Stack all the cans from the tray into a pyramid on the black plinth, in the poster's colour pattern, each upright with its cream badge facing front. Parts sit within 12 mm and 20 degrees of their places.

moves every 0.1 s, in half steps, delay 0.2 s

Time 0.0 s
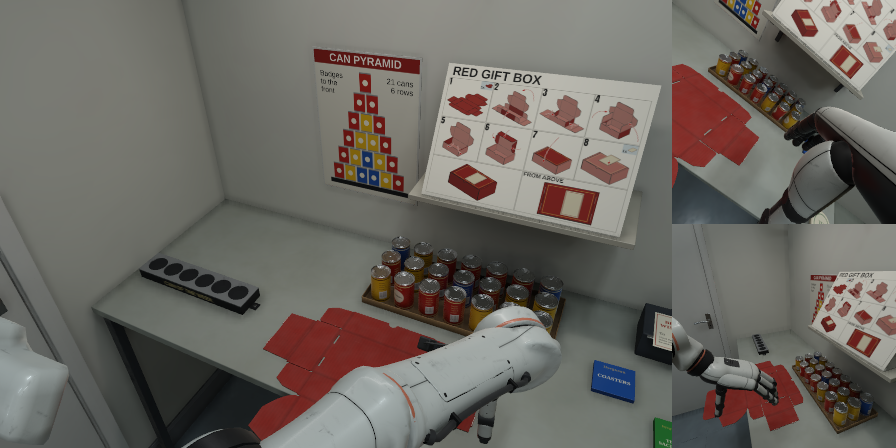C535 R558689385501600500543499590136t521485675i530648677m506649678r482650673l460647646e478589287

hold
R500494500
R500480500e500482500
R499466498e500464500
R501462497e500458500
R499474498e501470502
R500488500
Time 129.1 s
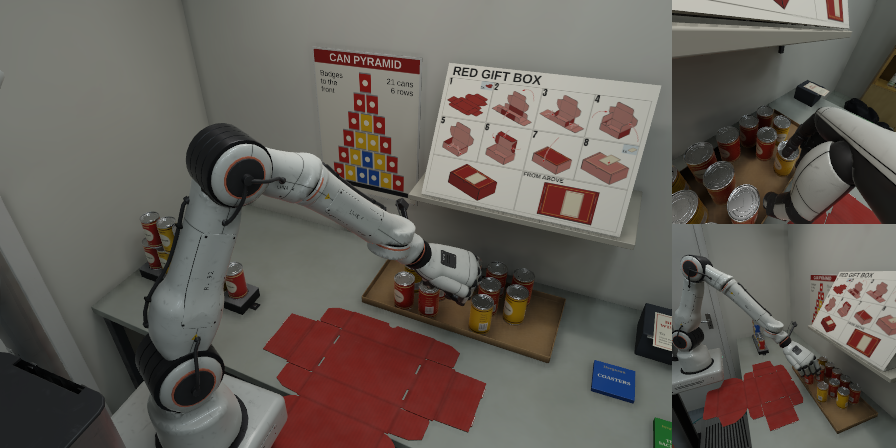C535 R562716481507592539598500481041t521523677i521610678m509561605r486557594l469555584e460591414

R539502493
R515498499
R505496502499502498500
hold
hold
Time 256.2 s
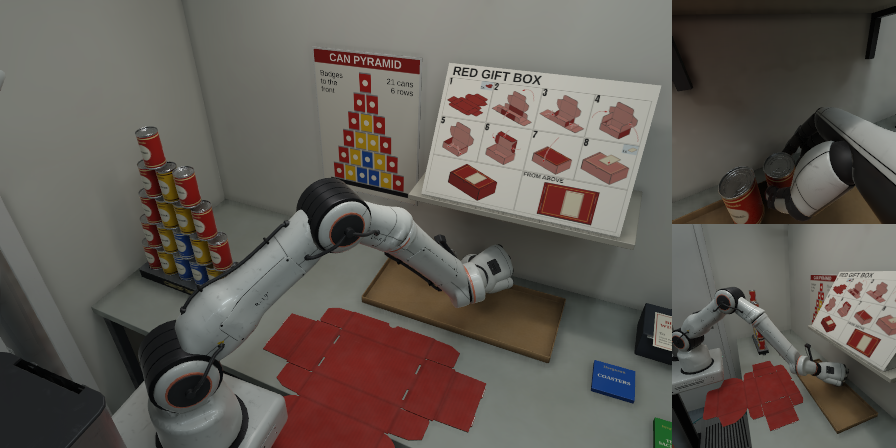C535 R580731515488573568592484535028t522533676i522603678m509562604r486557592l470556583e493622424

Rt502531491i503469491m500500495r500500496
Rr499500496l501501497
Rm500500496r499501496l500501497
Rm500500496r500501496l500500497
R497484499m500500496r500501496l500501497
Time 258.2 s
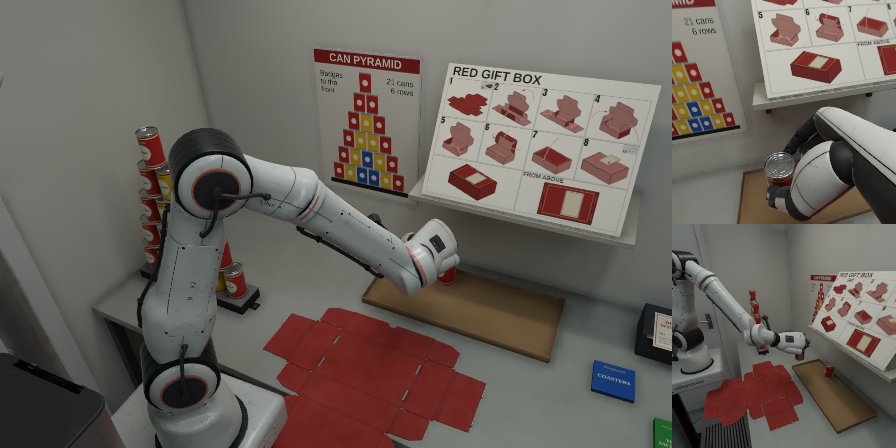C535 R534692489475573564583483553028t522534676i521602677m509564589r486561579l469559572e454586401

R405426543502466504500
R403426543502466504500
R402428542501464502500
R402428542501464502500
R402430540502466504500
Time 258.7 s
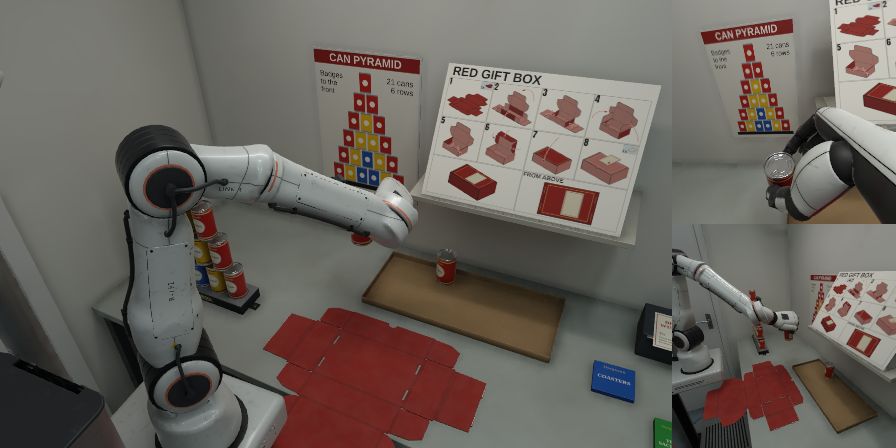C535 R504671500455573551561483577028t522534676i521602677m509564589r486561579l469559572e439582397

R400430541502466504500
R397430540501466502500
R396432538501466502500
R395432536501468502500
R395432534501468502500
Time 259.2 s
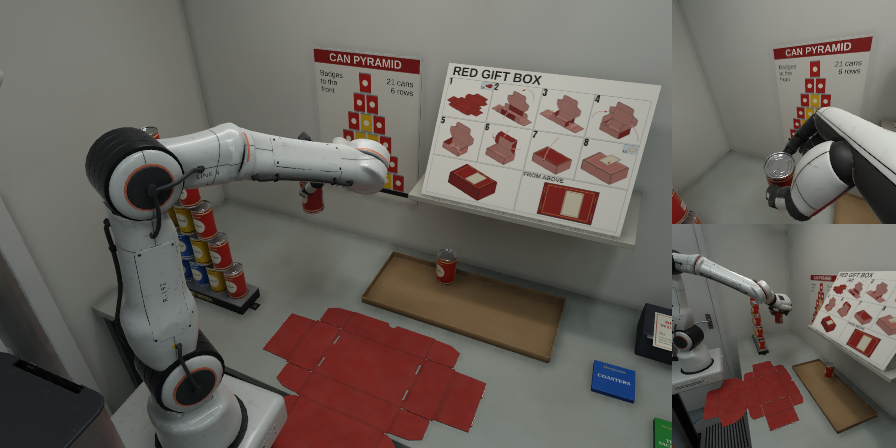C535 R479655509443573537537484591028t522534676i521602677m509564589r486561579l469559572e431581395

R392434533502468504500
R392438533502470504500
R389442532501472502500
R387444531501472502500
R381448529502474504500
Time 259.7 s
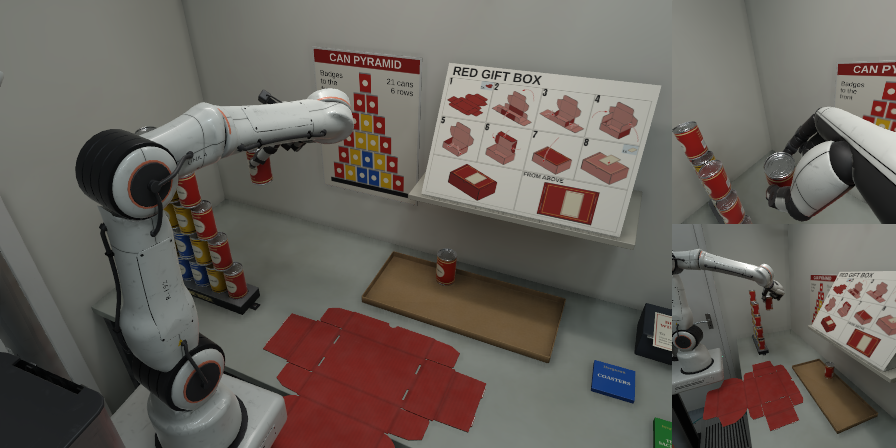C535 R447636519434573517507484598028t522534676i521602677m509564589r486561579l469559572e429581395

R383456529502476504500
R379462524504480503500
R380472521503486501500
R389488517
R407502513
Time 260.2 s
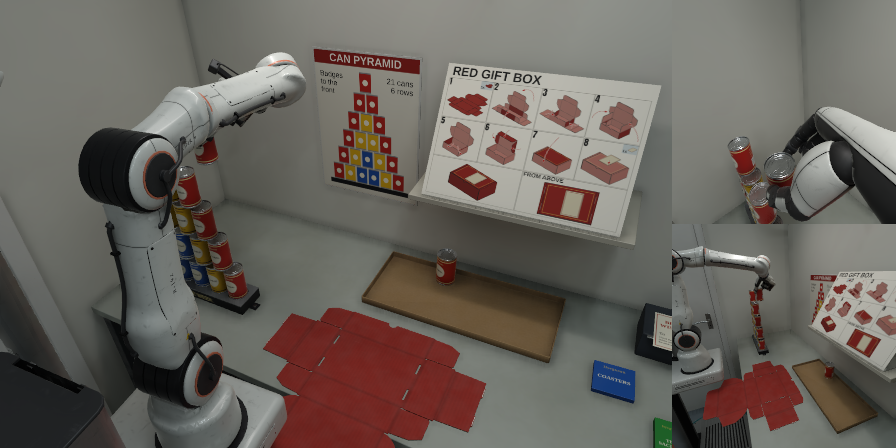C535 R415625526432573501485484598028t522534676i521602677m509564589r486561579l469559572e429581398

R439508507
R468508502
R488504499
R496500497501500502500
R501498497
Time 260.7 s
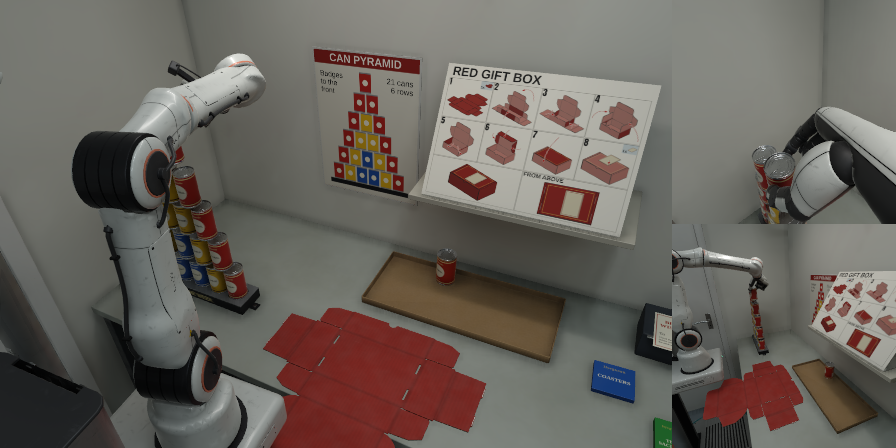C535 R397627528432573501484484597028t522534676i521602677m509564589r486561579l469559572e427581397

hold
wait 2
R503498496
hold
R503496496
hold
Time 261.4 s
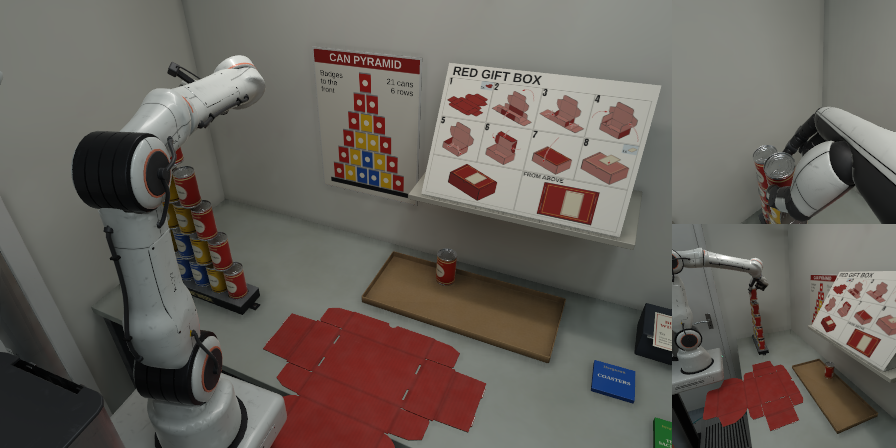C535 R396627528431573501484484597028t522534676i521602677m509564589r486561579l469559572e427581397

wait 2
R498508501497500499500
R493516503
R495520503497500499500t502531491
R499518498
R503514496
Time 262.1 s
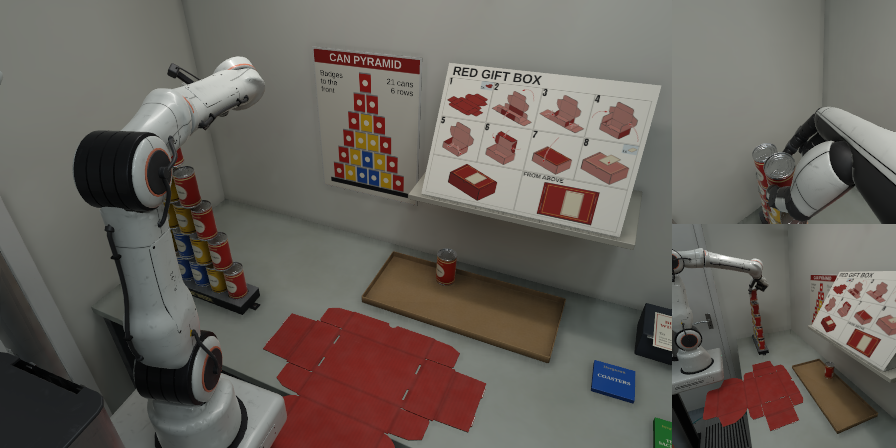C535 R396629529432573500484485598028t522534676i521602677m509564589r486561579l469559572e427581398

R501510497t501523494i503476494
Rt501508499i501492499
R501502497t500499500i500501500
Rt500499500i500501500
Rt500499500i500502500
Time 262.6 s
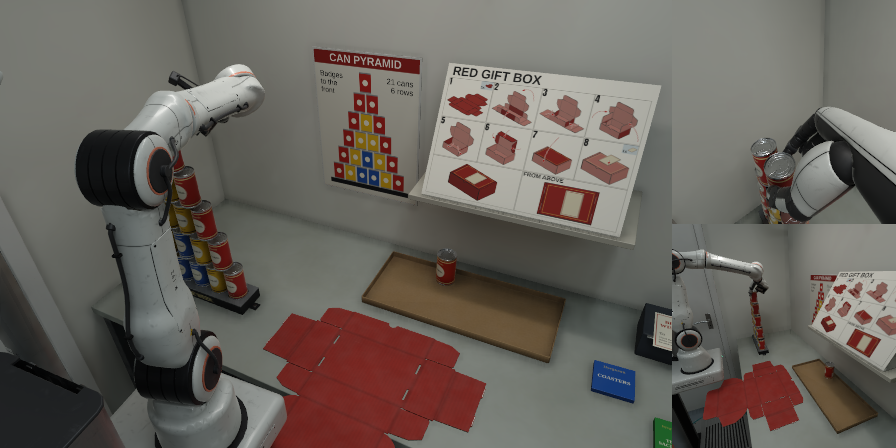C535 R395633529432573499484486598028t521533676i521602677m509564589r486561579l469559572e427581398

Rt500498500i500502500
Rt500493500i500505500m500499503r500499502l500499502
Rt500491500i500506500m500499508
Rt500494500i500504500m500499508r500497508l501497507
R504498498i500500501m500500509r500498505l501498504
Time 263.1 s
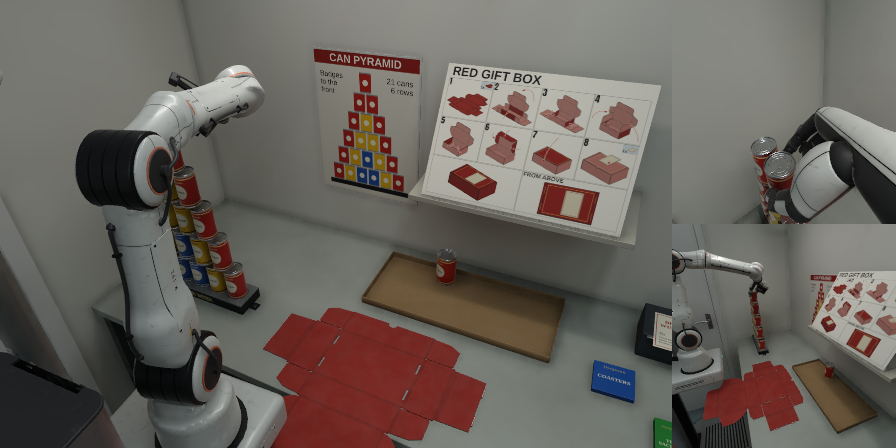C535 R395633529432573499484486598037t521527677i521608678m509563591r486560580l469559573e427581398

R516498501m500499508r500496506l501498508
R536498505500502500500m500499507r500497505
R564508510501508497500l501499505
R590522513503514496500r500500503
R608538509504518494500r500501502l501500502
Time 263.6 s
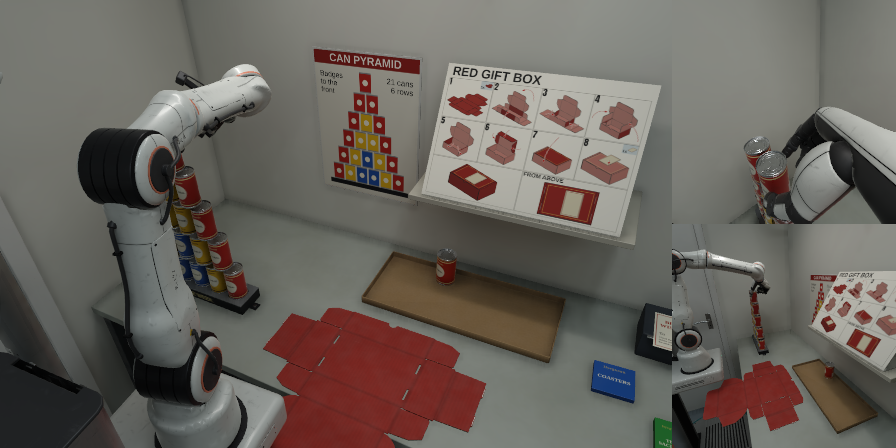C535 R401633530432573500485486598041t521523677i521609679m509562604r486555590l469556583e428581399

R614550504505522491500
R614558497504524489500r500501502
R611562492504526489500
R610564486504526489500
R610564479503526488500
